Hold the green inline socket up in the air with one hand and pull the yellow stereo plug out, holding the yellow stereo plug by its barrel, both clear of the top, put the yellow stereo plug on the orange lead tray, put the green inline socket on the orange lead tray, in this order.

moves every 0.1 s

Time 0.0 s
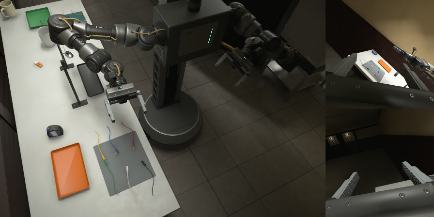C557 R483686360537507407407498463110e402671459 L580684414434507425429462559110e679711469

hold
R500498500 L500498500
R500494500e500494500 L500494500e500494500
R500488500e500488500 L500488500e500488500
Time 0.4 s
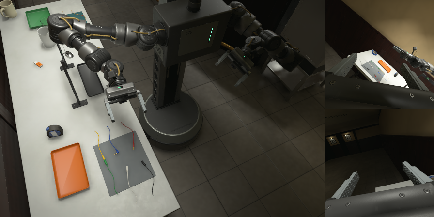C557 R483684360537507407407498463110e402670459 L580682414434507425429462559110e679710469

R500481501e500482500 L500482501e500482500
R501476501e500477500 L500477501e500476500
R501471501e501473501 L500472501e501471499
R500474500e501475501 L500474500e500474499
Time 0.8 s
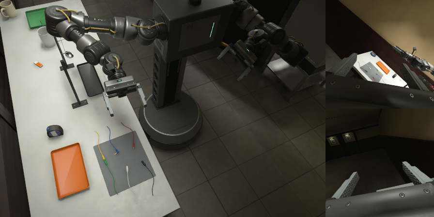C557 R483674361537507407407498463110e402661459 L580672414434507425429462559110e679701469

R500477500e500478500 L501477500e500477500
R500479500e500479500 L500479500e500479500
R500481500e500480500 L500480500e500480500
R500482500e500481500 L500481500e500481500
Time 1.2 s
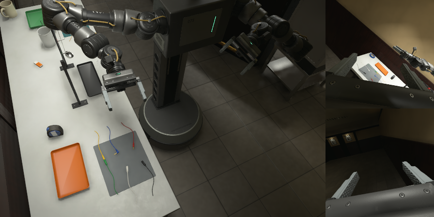C557 R483666360537507407407498463110e402652459 L580664414434507425429462559110e679691469

R500481500e500481500 L500481500e500481500
R500479500e500481500 L500480500e500480500
R500480500e500480500 L500480500e500481500
R500480500e500480500 L500480500e500481500
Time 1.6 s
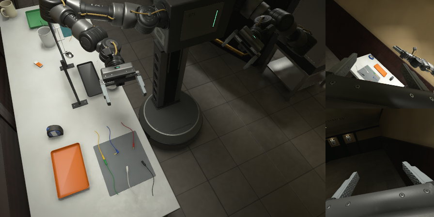C557 R483657360537507407407498463110e402644459 L580656414434507425429462559110e679683469

R500480500e500480500 L500480500e500480500
R500480500e500481500 L500480500e500480500
R500480501e500480500 L501480501e500481501
R500479501e500479500 L501479501e500480501
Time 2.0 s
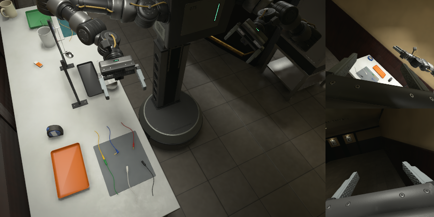C557 R483649360537507407407498463110e402636460 L580647414434507425429462559110e679675469

R501478500e500478499 L500479500e500479501
R501482500e500481499 L500482500e499483501
R500487500e499485499 L500487500e499489501
L500494500
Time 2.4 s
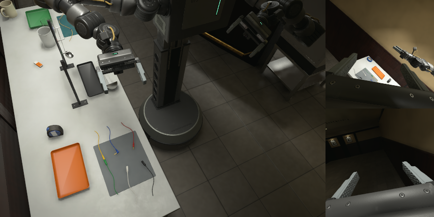C557 R483642360537507407407498463110e402628459 L580641414434507425429462559110e679668469

hold
hold
hold
hold
R493521500504499502492 L491508496506499504493
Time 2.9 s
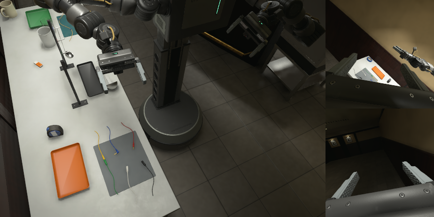C557 R483642360537507407407498463110e402627459 L580641414434507425429462559110e679668469

R486544499508499504484 L481518491513498508486
R482556498510499504500 L475523487516498510500
R481556497511498504484 L474522486516498509479
R482555498511498505500 L476523487516498509500
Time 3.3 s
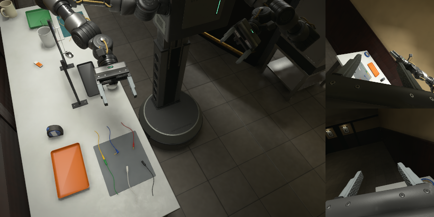C557 R477663360538521410408498461086e401629461 L571649409435514425434442547088e671670462

R483554499510499505492 L478522489516498510493
R484555500510499505500 L478523490516498510500
R483555499511498505492 L477522489516498510493
R482555499511498504500 L476522488515498509500
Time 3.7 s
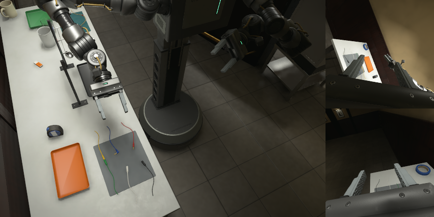C557 R470685359538537415409497458070e402631457 L562658404435521427442424530074e662674457

R482556499511499504492 L475522488515498509493
R483555499511499505500 L476522488516498510500
R483554500510499505492 L478520490515498509500
R483553500510498505500 L487513494509499506500
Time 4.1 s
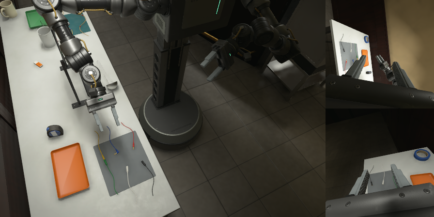C557 R462709358537551422410497456054e403635450 L551668399433528431453412510067e652680453

R483554500511498505492
R482554500511499505500
R482554501510499505492
R482553500510499505500
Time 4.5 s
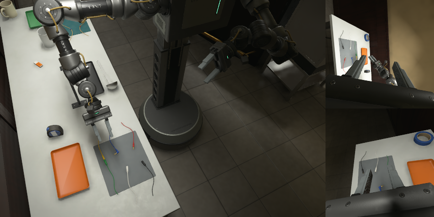C557 R455731358535564432412498453038e405641442 L550669398433528432455411508067e651681453

R482554500511499505492 L500500500
R482554500511499505500
R483553500510498505492
R483553500510498505500
